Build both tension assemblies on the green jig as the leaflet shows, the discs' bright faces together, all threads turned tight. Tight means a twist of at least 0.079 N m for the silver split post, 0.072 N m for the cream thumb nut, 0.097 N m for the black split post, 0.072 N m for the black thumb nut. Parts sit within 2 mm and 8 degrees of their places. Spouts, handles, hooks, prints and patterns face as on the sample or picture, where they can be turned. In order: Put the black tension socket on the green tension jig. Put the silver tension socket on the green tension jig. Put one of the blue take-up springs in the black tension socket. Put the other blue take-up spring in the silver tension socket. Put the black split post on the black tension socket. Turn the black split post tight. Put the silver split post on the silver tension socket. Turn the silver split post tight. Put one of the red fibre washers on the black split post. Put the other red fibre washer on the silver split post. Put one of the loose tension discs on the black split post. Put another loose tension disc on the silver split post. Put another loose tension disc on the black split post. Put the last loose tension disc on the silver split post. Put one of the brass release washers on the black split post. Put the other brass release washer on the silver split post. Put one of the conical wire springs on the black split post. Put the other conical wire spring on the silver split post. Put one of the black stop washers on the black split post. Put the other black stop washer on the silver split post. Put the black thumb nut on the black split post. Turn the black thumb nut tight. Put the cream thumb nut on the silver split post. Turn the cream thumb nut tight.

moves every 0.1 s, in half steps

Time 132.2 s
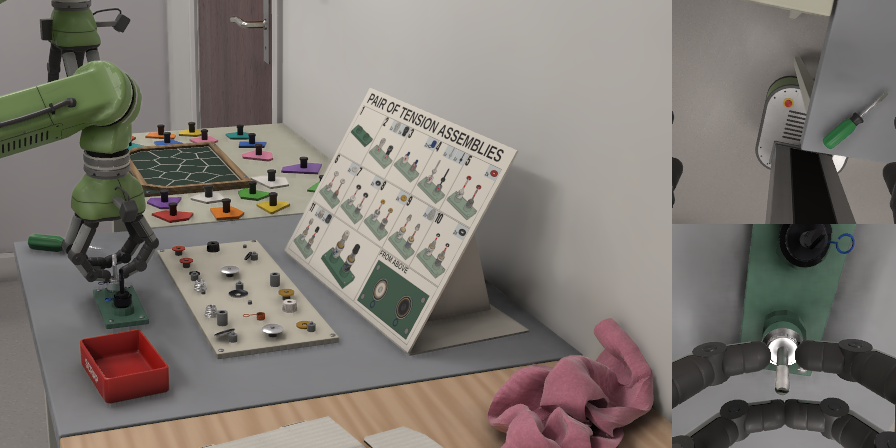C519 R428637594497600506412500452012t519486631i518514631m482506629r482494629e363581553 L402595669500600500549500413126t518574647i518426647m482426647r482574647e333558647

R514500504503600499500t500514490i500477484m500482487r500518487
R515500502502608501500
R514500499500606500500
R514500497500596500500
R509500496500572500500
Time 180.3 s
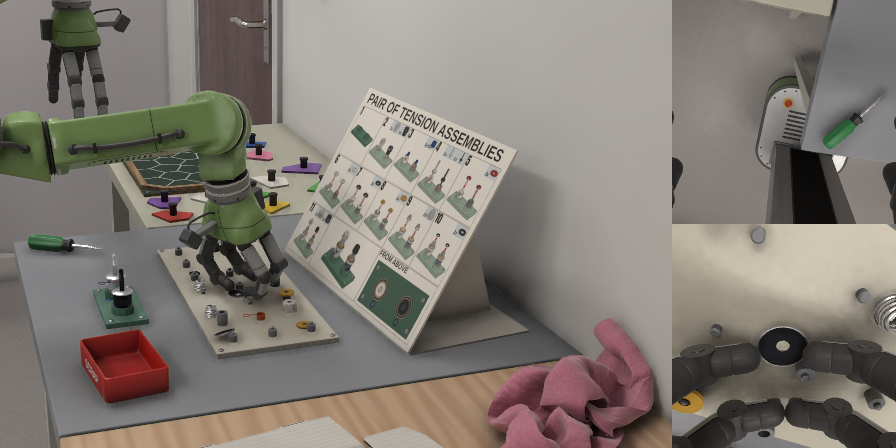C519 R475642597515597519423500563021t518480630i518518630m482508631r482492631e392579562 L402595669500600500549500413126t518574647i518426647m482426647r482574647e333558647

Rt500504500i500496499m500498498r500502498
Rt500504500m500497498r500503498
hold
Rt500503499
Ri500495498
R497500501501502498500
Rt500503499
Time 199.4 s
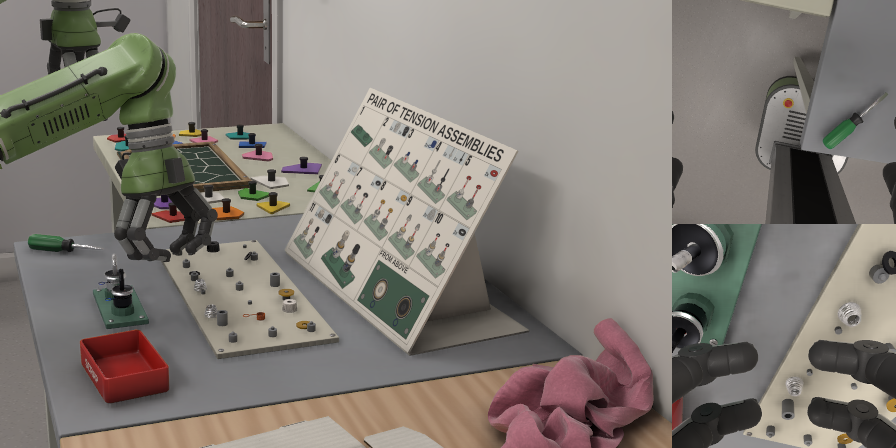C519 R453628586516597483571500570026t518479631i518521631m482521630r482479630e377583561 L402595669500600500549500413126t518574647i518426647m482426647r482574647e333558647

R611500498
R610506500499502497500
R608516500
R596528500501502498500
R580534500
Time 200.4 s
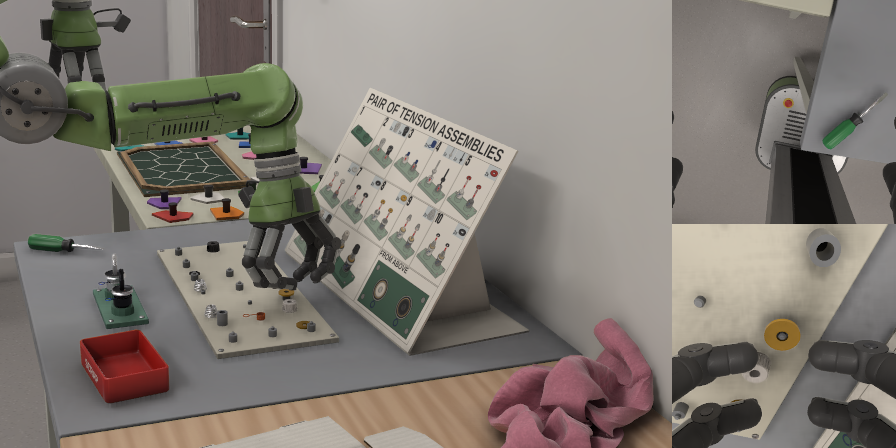C519 R492637586516597482573500568026t518479631i518521631m482521630r482479630e409571570 L402595669500600500549500413126t518574647i518426647m482426647r482574647e333558647

hold
R497500501
hold
hold
R498500499
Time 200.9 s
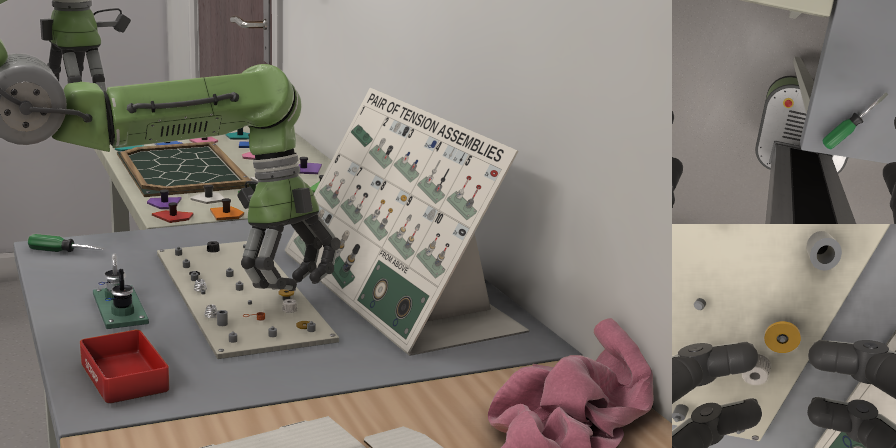C519 R492637586516597483573500568026t518479631i518521631m482521630r482479630e409571570 L402595669499600500549500413126t518574647i518426647m482426647r482574647e333558647

hold
hold
hold
R500502500t500501499i500498499m500498499r500502499
R500504500t500503499i500495498m500496499r500504499
R498508499t500501500i500498500m500499500r500501500
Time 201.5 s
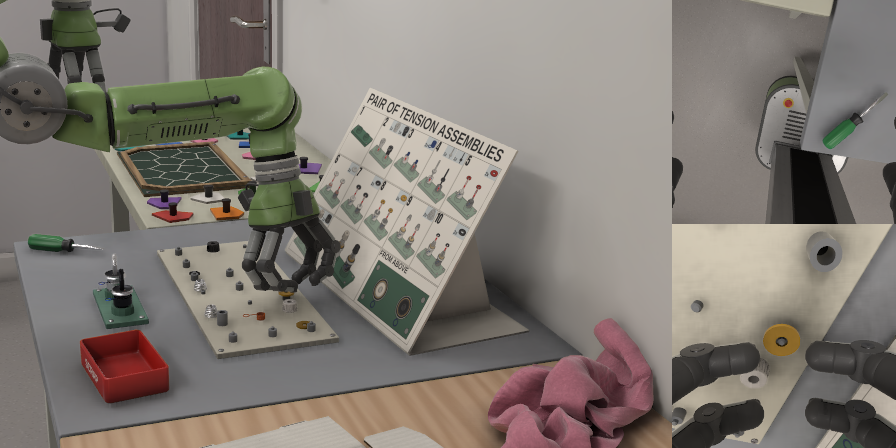C519 R492638586516597482573500568022t518481630i518518630m482519630r482481630e409571570 L402595669499600500549500413126t518574647i518426647m482426647r482574647e333558647

R498510499t500502499i500496499m500496499r500504499
R498508499t500499500i500499500m500499500r500501500
R498504499500500500500t500500501i500501501m500500501r500500501
R498502499t500500501i500502501
hold
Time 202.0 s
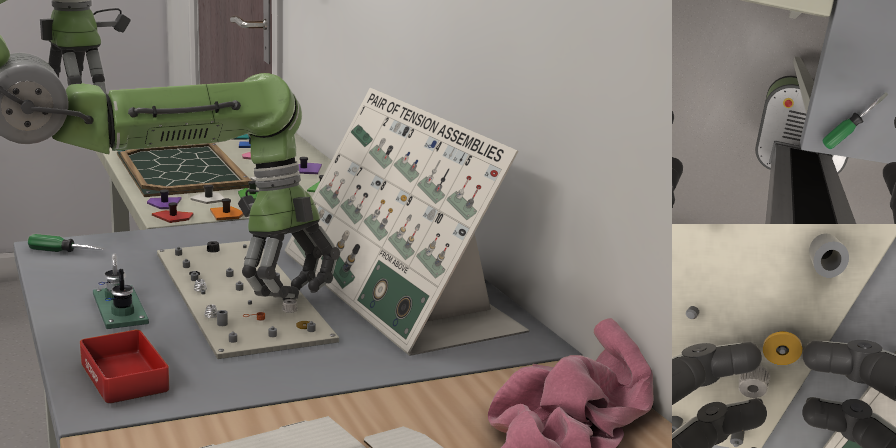C519 R492640586516597482573500568021t518481631i518519631m482518631r482482631e410571570 L402595669499600500549500413126t518574647i518426647m482426647r482574647e333558647

Rm500501500
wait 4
R498496499
hold
hold
hold
Rt500505500i500495500m500495500r500505500
R498500499
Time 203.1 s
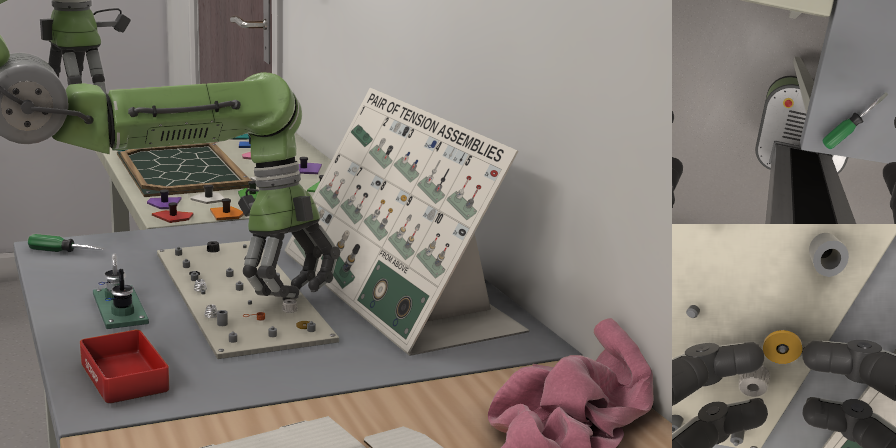C519 R492640586516597482573500568017t518484631i518517631m482517631r482483631e410571570 L402595669499600500549500413126t518574647i518426647m482426647r482574647e333558647

Rt500505500i500495500m500495500r500505500
Rt500503500i500495500m500495500r500505500
Rt500498500i500499500m500495500r500505500
Rt500498499m500495500r500505500
Ri500500499m500495500r500505500
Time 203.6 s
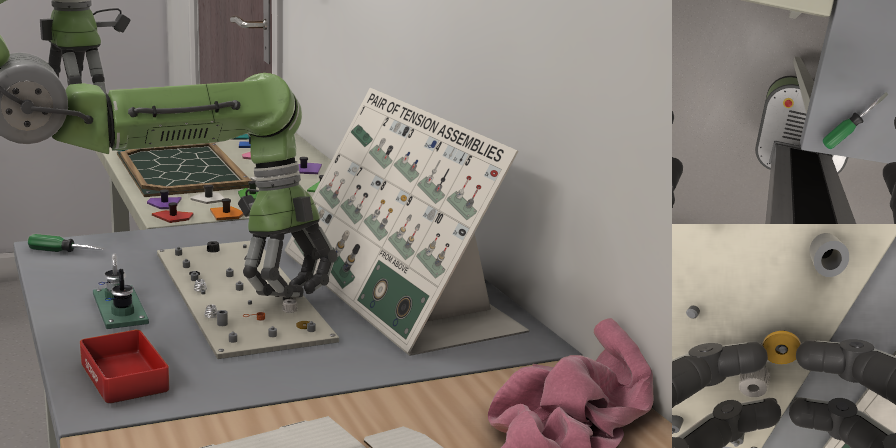C519 R492640586516597482573500568015t518484631i518515631m482510631r482490631e410571570 L402595669500600500549500413126t518574647i518426647m482426647r482574647e333558647

Rm500495500r500505500
Rm500495500r500505500
Rt500504499i500495498m500498498r500503498
Rt500504500i500497500m500497499r500503499
Rt500502500i500499500m500499499r500502499
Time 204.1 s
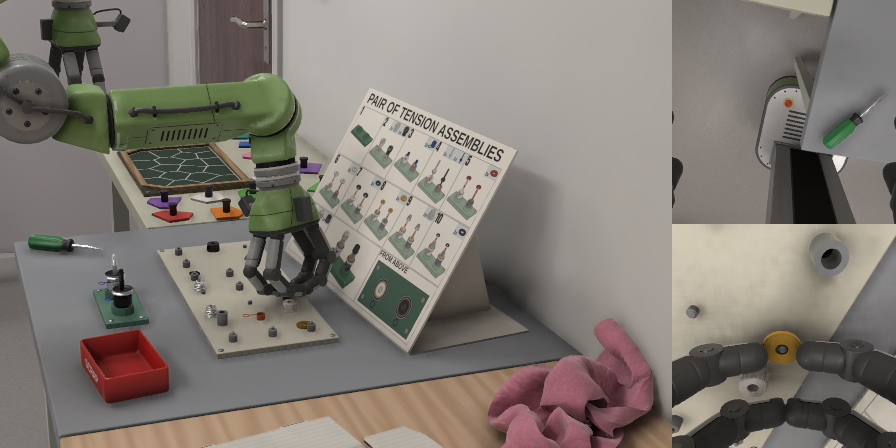C519 R492640586516597482573500568014t518485631i518515631m482507631r482494631e410571570 L402595669500600500549500413126t518574647i518426647m482426647r482574647e333558647

Rt500503499i500496498m500495498r500504498
Rt500504498i500495497r500505497
Ri500494497m500494497r500506497
hold
R497498501
R497494501
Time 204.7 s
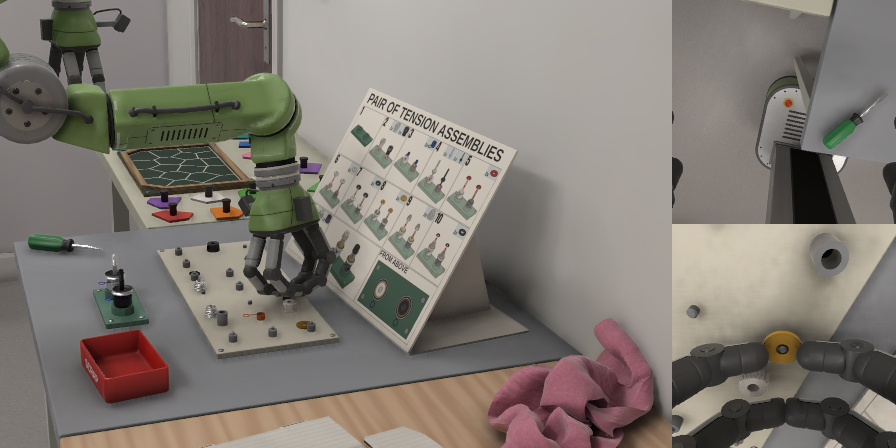C519 R492640586516597482573500568014t518485631i518515631m482506631r482494631e410571570 L402595669499600500549500413126t518574647i518426647m482426647r482574647e333558647

R498488499
R497480498
R486474496
R474466493
R455462489500498500500
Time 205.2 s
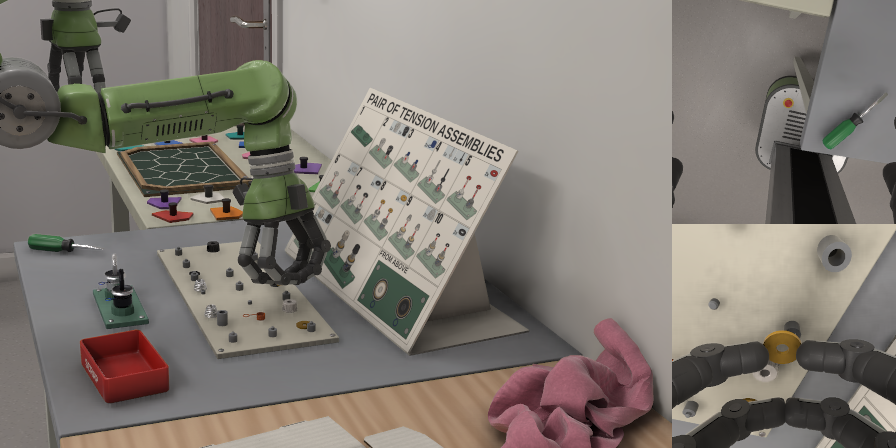C519 R489635585516597483573500568014t518485631i518515631m482506631r482494631e406572569 L402595669499600500549500413126t518574647i518426647m482426647r482574647e333558647

R437460485
R419464479
R405470475499498502500
R396478474499498502500
R392486474499498502500
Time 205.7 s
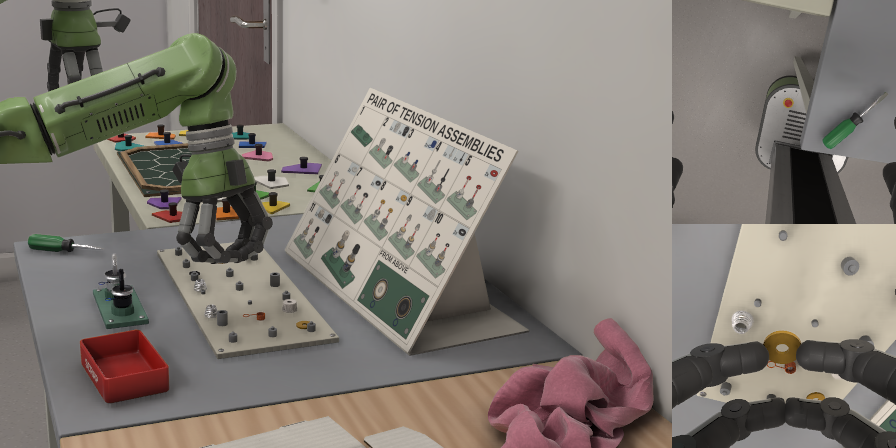C519 R471627581517597483572499570014t518485631i518515631m482506631r482494631e387580563 L402595669499600500549500413126t518574647i518426647m482426647r482574647e333558647

R395492473
R398498475499498502500
R409500477
R424502479
R444502484499500502500
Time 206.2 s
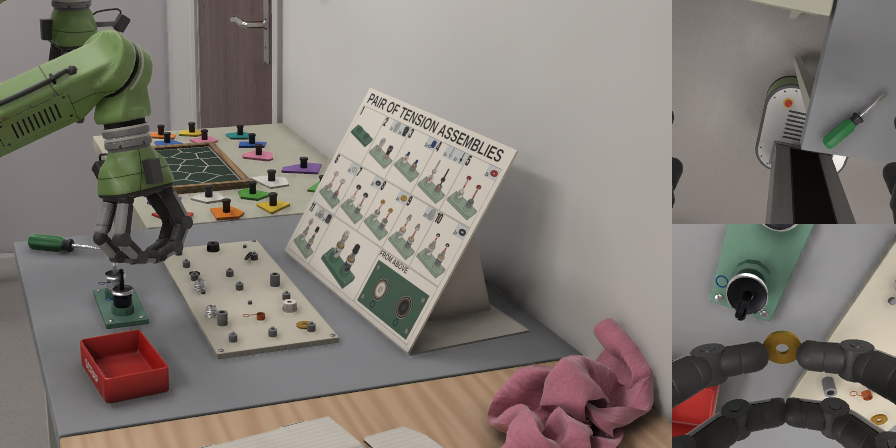C519 R444625574518597483571499571014t518485631i518515631m482506631r482494631e365584554 L402595669499600500549500413126t518574647i518426647m482426647r482574647e333558647

R463502491
R480502495
hold
hold
hold
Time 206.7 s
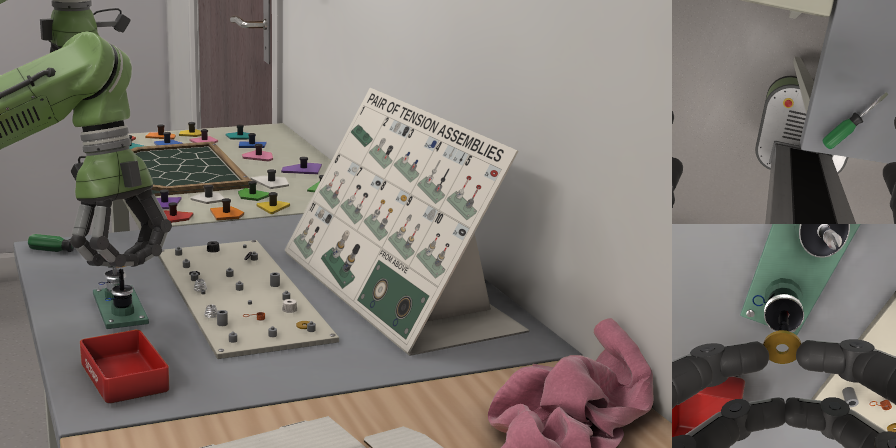C519 R439625573517597483571500571014t518485631i518515631m482506631r482494631e361584552 L402595669499600500549500413126t518574647i518426647m482426647r482574647e333558647

hold
R497500501
R497504501
R499506502
hold
R498504499
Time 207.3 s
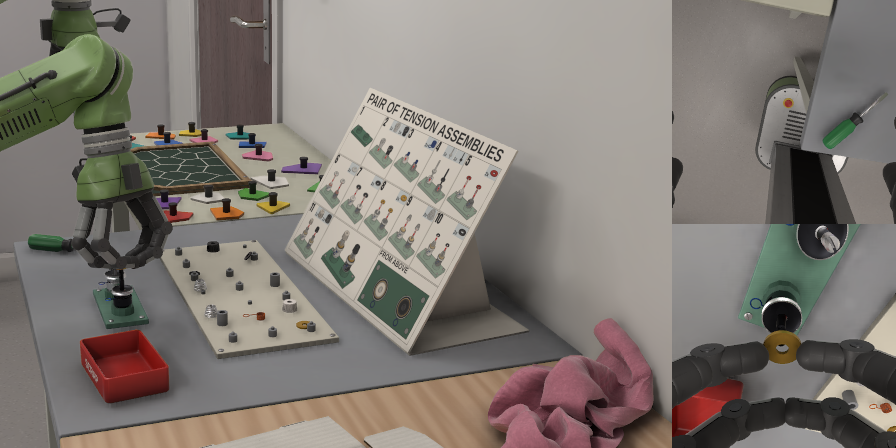C519 R439626573517597483571500571014t518485631i518515631m482506631r482494631e361584552 L402595669500600500549500413126t518574647i518426647m482426647r482574647e333558647

R498504499
R498506499
R498506499
R498506499
R498506499
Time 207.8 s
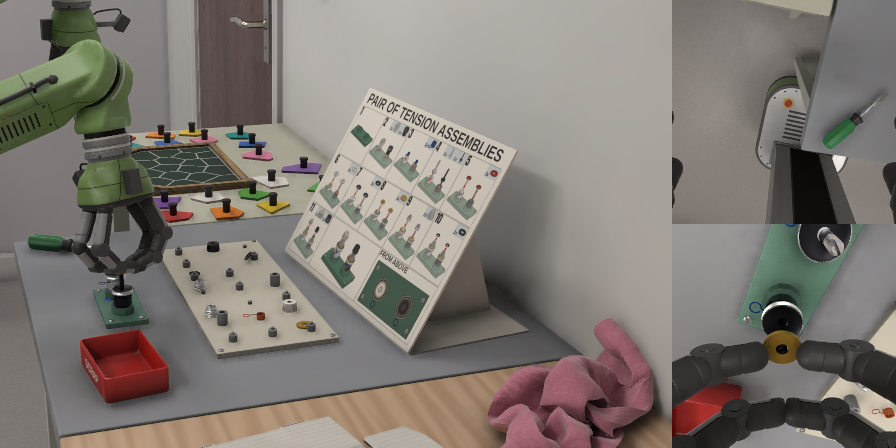C519 R439628573517597483571500571014t518485631i518515631m482506631r482494631e361584552 L402595669500600500549500413126t518574647i518426647m482426647r482574647e333558647

R497510501
R497516501
R498520499
R498518499
R500512500
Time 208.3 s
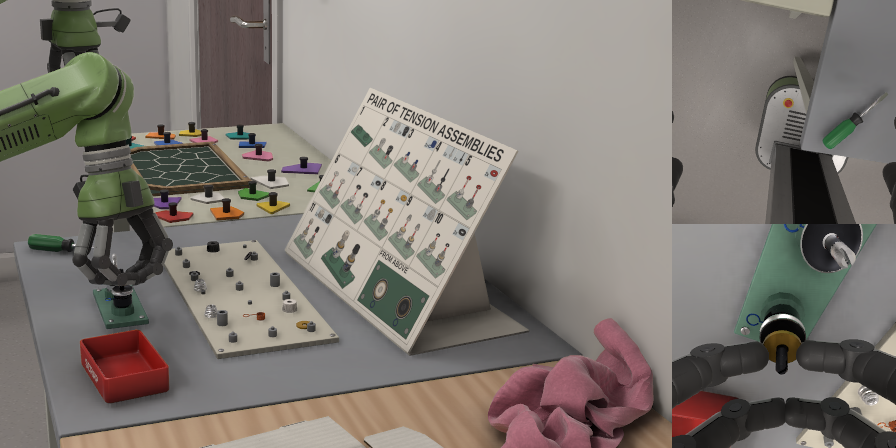C519 R439632573517597483571500571014t518485631i518515631m482506631r482494631e360585551 L402595669500600500549500413126t518574647i518426647m482426647r482574647e333558647

R498508499
R498504499
hold
hold
Ri500496498m500496498r500504498
Rt500501499i500499499m500499499r500502499
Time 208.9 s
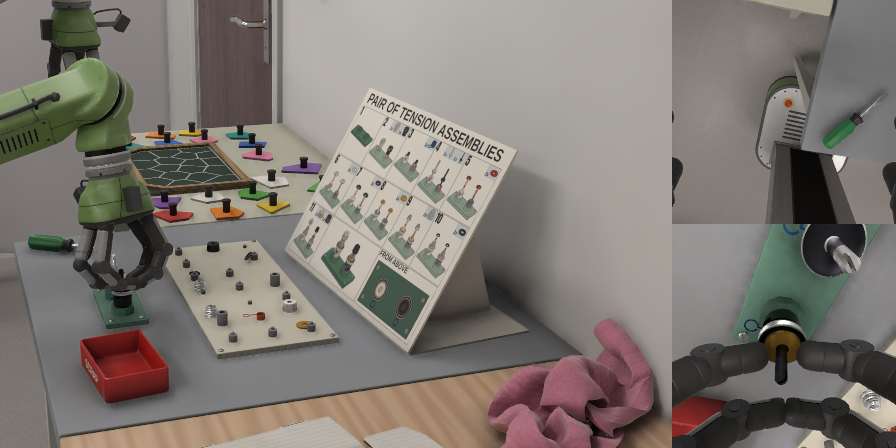C519 R439634573517597483571500571014t518485631i518515631m482506631r482494631e360585551 L402595669499600500549500413126t518574647i518426647m482426647r482574647e333558647

Rt500499500i500501500m500501500r500499500
Rt500498500m500501500
Rt500497500i500502500m500502500r500498500
Rt500494500i500507500m500511500r500489500
Rt500496500i500506500r500488500
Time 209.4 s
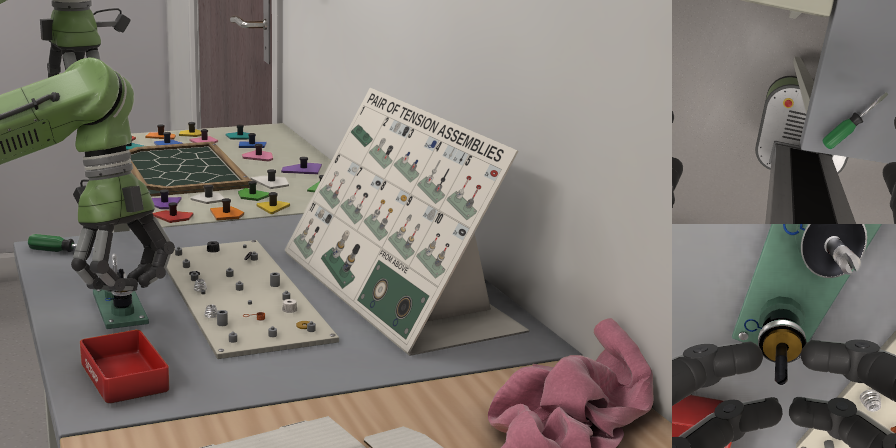C519 R439634573517597483571500571020t518481631i518517631m482510631r482491631e360585551 L402595669499600500549500413126t518574647i518426647m482426647r482574647e333558647

Rt500499500i500503500
Ri500499500
Rr500498499
hold
R498492499
R498486499
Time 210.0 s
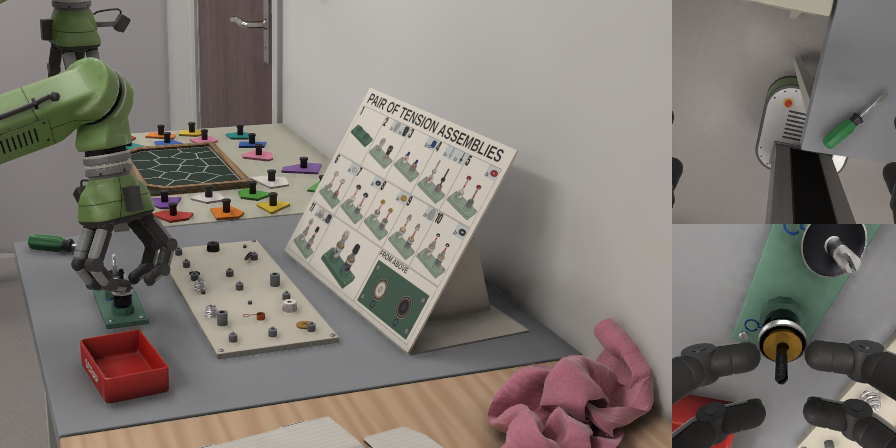C519 R439633573517597483571500571023t518480631i518519631m482519631r482481630e360585551 L402595669499600500549500413126t518574647i518426647m482426647r482574647e333558647

R498476499
R500470500
R507474500500498500500
R518484497
R536492494500496500500
